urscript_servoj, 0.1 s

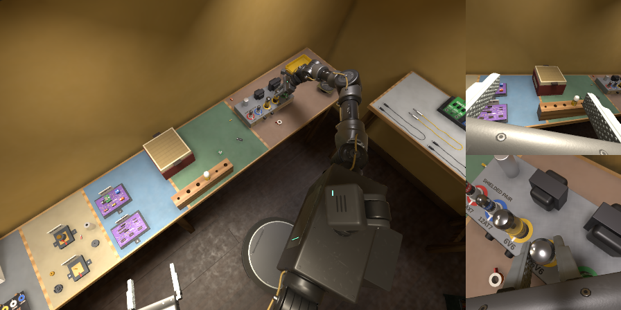R joints 87 78 -122 58 -27 36 -114, 487 -723 131, 52 24 -82, 41 -91 -1, 27. L joints -5 79 43 128 -49 15 -82, 468 377 511, 73 -64 -25, -67 -75 -3, 110. Torso joints 905. Base. Camera 280 246 1279, 20 -37 -91, -88 -47 1
servoj([1.5234, 1.3696, -2.1307, 1.0111, -0.4678, 0.6339, -1.9970]) # right
rq_move(192) # right
servoj([-0.0872, 1.3702, 0.7463, 2.2409, -0.8582, 0.2558, -1.4337]) # left
rq_move(0) # left
set_torso([0.905])
set_base([0.000, 0.000, 0.0000])

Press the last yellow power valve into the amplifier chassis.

servoj([1.4974, 1.3649, -2.1257, 1.0074, -0.4419, 0.6349, -1.9848]) # right
rq_move(252) # right
